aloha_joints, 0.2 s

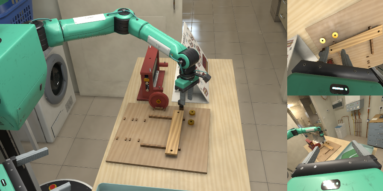R joints -5 47 51 126 -68 75 -20, 430 -427 445, 69 71 -16, 70 -70 -11, 110. L joints 87 34 -100 71 -86 77 0, 716 246 142, -1 -4 -100, -60 -80 4, 40. Torso joints 708. Base. Camera 737 -846 984, -15 79 -60, 99 14 -7
[1.523, 0.590, -1.750, 1.233, -1.504, 1.347, -0.005, 0.36, -0.088, 0.818, 0.891, 2.191, -1.186, 1.303, -0.345, 1.00, 0.708, 0.000, 0.000, 0.000]

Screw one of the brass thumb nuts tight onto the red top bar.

[1.489, 0.506, -1.765, 1.125, -1.532, 1.327, 0.025, 0.36, -0.088, 0.818, 0.893, 2.192, -1.185, 1.303, -0.345, 1.00, 0.708, 0.000, 0.000, 0.000]
